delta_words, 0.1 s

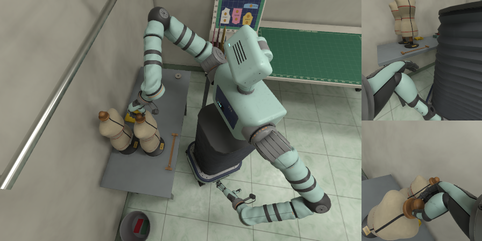R -213 703 392, 1 100 0, -100 1 -9, 21, tips 12 22 104, 18 56 105, 3 55 105. L 252 1060 126, 25 75 62, 93 0 -37, 81, tips 12 24 95, 18 -102 96, 3 -102 98. Base. Camera 1134, -2 89 46, 100 2 0

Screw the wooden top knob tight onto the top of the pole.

R right 1 up 1 near 1 cw 26 close 15t503525491i499484494m500493497 L right 0t499500500i500500499m500500500 B500500500
